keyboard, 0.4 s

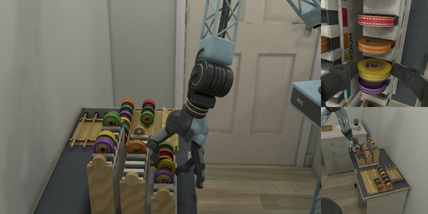R 22 623 901, -38 93 1, 93 38 -3, 46, tips 0 -36 176, 30 94 176, 0 33 178, -30 97 176. Base. Camera 727, 0 44 90, 100 0 0

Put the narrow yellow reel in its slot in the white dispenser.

> a4 f10 x1 thumb 0 -9 2 middle 0 14 3
